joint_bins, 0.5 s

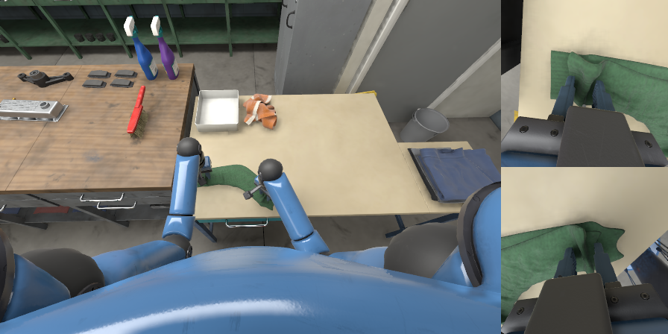R joints -24 -4 112 -2 -107 72, 386 -87 826, 3 -2 -100, -75 -66 -1, 30. L joints -6 8 98 1 -104 12, 487 173 825, 4 -1 -100, 11 -99 2, 30. Torso joints 688. Base. Camera 95 -4 1596, 48 -3 -88, -6 -100 0

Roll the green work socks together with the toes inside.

129 130 138 128 117 127 95 128 130 137 128 117 128 95 128 128 128 128
